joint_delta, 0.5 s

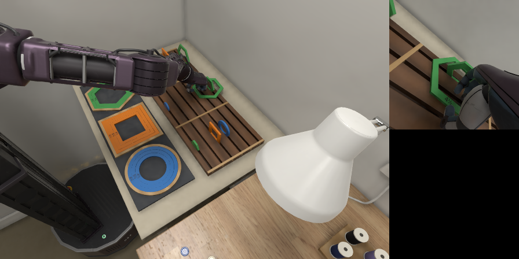R joints 71 44 -109 80 35 -47 90, 572 -255 893, 0 1 -100, 94 -33 -1, 13, tips 15 22 90, 14 57 91, 5 37 62, -8 34 55, -18 32 50. Torso joints 796. Base. Camera 78 -711 1567, 42 40 -82, 68 -73 -1

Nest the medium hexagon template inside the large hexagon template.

R483488503476490513505501t500500500i500500500m500500500r500500500l500500500
